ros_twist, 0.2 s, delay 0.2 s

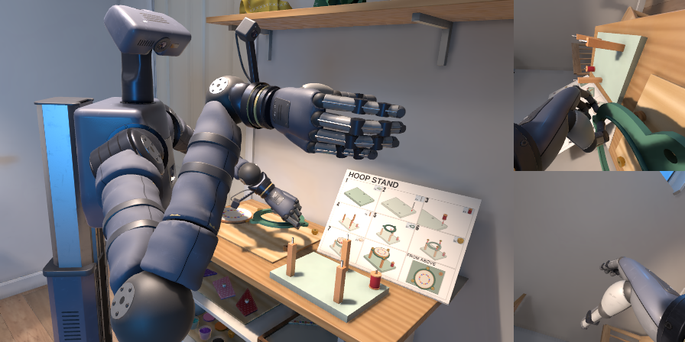R 428 -469 555, 99 -14 0, -13 -99 -7, 96, tips 15 -12 123, 21 106 124, 4 106 125, -13 107 122, -28 104 102. L 487 216 103, 57 30 -76, -44 90 2, 9, tips 18 -30 107, 18 -62 108, 7 -44 63, -10 -43 56, -22 -42 51. Base. Camera 227 -932 600, 11 96 -26, 99 -10 4

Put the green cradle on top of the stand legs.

right_twist: {linear: {x: 0.000, y: 0.000, z: 0.000}, angular: {x: 0.00, y: 0.00, z: 0.00}}
right_gripper: {position: 0.096}
right_thumb: {thumb_x: 0.000, thumb_y: 0.000, thumb_z: 0.000}
right_index: {index_x: 0.000, index_y: 0.000, index_z: 0.000}
right_middle: {middle_x: 0.000, middle_y: 0.000, middle_z: 0.000}
right_ring: {ring_x: 0.000, ring_y: 0.000, ring_z: 0.000}
right_little: {little_x: 0.000, little_y: 0.000, little_z: 0.000}
left_twist: {linear: {x: 0.021, y: -0.177, z: 0.063}, angular: {x: 0.03, y: -0.02, z: -0.50}}
left_gripper: {position: 0.000}
left_thumb: {thumb_x: 0.000, thumb_y: 0.000, thumb_z: 0.000}
left_index: {index_x: 0.000, index_y: 0.000, index_z: 0.000}
left_middle: {middle_x: 0.000, middle_y: 0.000, middle_z: 0.000}
left_ring: {ring_x: 0.000, ring_y: 0.000, ring_z: 0.000}
left_little: {little_x: 0.000, little_y: 0.000, little_z: 0.000}
cmd_vel: {linear: {x: 0.000, y: 0.000}, angular: {z: 0.00}}
